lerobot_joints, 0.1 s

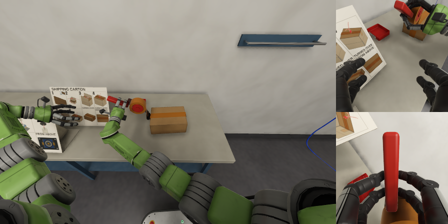R joints -51 47 15 27 -75 -59 138, 705 274 238, 100 2 0, 1 -51 86, 15, tips 19 -15 145, 18 15 145, -18 15 145, -18 -16 146. L joints 50 57 28 16 106 -139 53, 597 516 243, 46 -64 -61, -81 -59 0, 100, tips 18 58 147, 18 -58 146, -18 -58 147, -18 58 147. Torso joints 717. Base. Head -3 44. Camera 118 2 708, 72 -4 -70, -5 -100 0
{"right_j1.pos": -51.3, "right_j2.pos": 47.3, "right_j3.pos": 14.5, "right_j4.pos": 27.3, "right_j5.pos": -75.3, "right_j6.pos": -59.0, "right_j7.pos": 138.2, "right_grip.pos": 12, "right_thumb_x.pos": 18.8, "right_thumb_y.pos": -15.4, "right_thumb_z.pos": 145.4, "right_index_x.pos": 18.4, "right_index_y.pos": 15.4, "right_index_z.pos": 145.5, "right_middle_x.pos": -18.4, "right_middle_y.pos": 14.7, "right_middle_z.pos": 145.1, "right_ring_x.pos": -18.4, "right_ring_y.pos": -16.1, "right_ring_z.pos": 146.2, "left_j1.pos": 50.1, "left_j2.pos": 57.4, "left_j3.pos": 28.0, "left_j4.pos": 16.2, "left_j5.pos": 106.5, "left_j6.pos": -138.5, "left_j7.pos": 53.5, "left_grip.pos": 79, "left_thumb_x.pos": 18.2, "left_thumb_y.pos": 58.0, "left_thumb_z.pos": 147.0, "left_index_x.pos": 18.4, "left_index_y.pos": -57.8, "left_index_z.pos": 146.4, "left_middle_x.pos": -18.4, "left_middle_y.pos": -58.0, "left_middle_z.pos": 146.6, "left_ring_x.pos": -18.4, "left_ring_y.pos": 58.0, "left_ring_z.pos": 146.7, "t1.pos": 717.3, "forward.pos": 0.0, "left.pos": 0.0, "turn_left.pos": 0.0, "pan.pos": -3.1, "tilt.pos": 44.0}

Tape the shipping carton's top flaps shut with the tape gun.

{"right_j1.pos": -50.3, "right_j2.pos": 41.4, "right_j3.pos": 19.7, "right_j4.pos": 30.6, "right_j5.pos": -73.5, "right_j6.pos": -57.2, "right_j7.pos": 132.9, "right_grip.pos": 0, "right_thumb_x.pos": 19.3, "right_thumb_y.pos": 17.3, "right_thumb_z.pos": 125.6, "right_index_x.pos": 18.4, "right_index_y.pos": -27.8, "right_index_z.pos": 115.5, "right_middle_x.pos": -18.4, "right_middle_y.pos": -28.7, "right_middle_z.pos": 115.1, "right_ring_x.pos": -18.4, "right_ring_y.pos": 27.4, "right_ring_z.pos": 117.1, "left_j1.pos": 50.1, "left_j2.pos": 57.2, "left_j3.pos": 28.2, "left_j4.pos": 16.3, "left_j5.pos": 106.5, "left_j6.pos": -138.6, "left_j7.pos": 53.5, "left_grip.pos": 79, "left_thumb_x.pos": 18.2, "left_thumb_y.pos": 58.1, "left_thumb_z.pos": 147.0, "left_index_x.pos": 18.4, "left_index_y.pos": -58.1, "left_index_z.pos": 146.4, "left_middle_x.pos": -18.4, "left_middle_y.pos": -58.3, "left_middle_z.pos": 146.6, "left_ring_x.pos": -18.4, "left_ring_y.pos": 58.0, "left_ring_z.pos": 146.7, "t1.pos": 717.5, "forward.pos": 0.0, "left.pos": -0.1, "turn_left.pos": 0.0, "pan.pos": -3.1, "tilt.pos": 44.0}
